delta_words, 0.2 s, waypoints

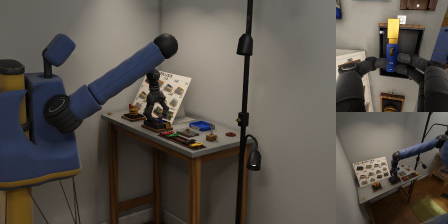R -49 752 2729, 10 99 4, -79 11 -60, 20, tips 0 -23 159, 15 21 161, -15 19 160. Base. Camera 1658, 0 25 97, 100 -1 0

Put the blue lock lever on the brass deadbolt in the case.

R right 2 up 18 near 4 ccw 1 open 3t500498500i500501500m500501500 B500500500
